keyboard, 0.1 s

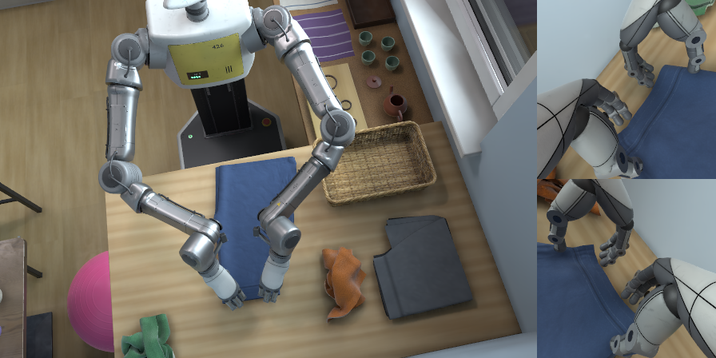R -170 1492 239, 0 100 0, 63 -1 -78, 57, tips 13 14 134, 25 88 135, 7 87 136, -11 88 131. L -51 1492 260, 0 100 -1, 31 1 95, 57, tips 13 -14 134, 25 -88 136, 7 -87 135, -11 -88 131. Base. Camera 1534, -3 92 38, 100 4 0

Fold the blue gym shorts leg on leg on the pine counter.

R> f4 w2 L> a1 f5 w1
